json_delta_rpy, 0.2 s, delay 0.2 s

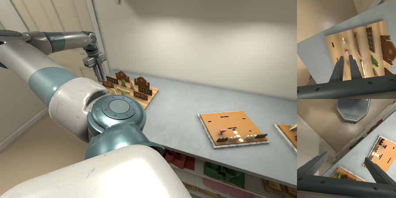R 600 -25 300, 0 0 -100, 0 100 0, 128. L 31 849 135, 1 -1 -100, 81 59 0, 18. Base. Head 69 43. Camera 82 80 604, 26 68 -68, 93 -36 0

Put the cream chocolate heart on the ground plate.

{"left": {"position": {"x": -4.5, "y": 5.1, "z": -16.1}, "rotation": {"roll": 0.0, "pitch": 0.0, "yaw": 0.6}}}
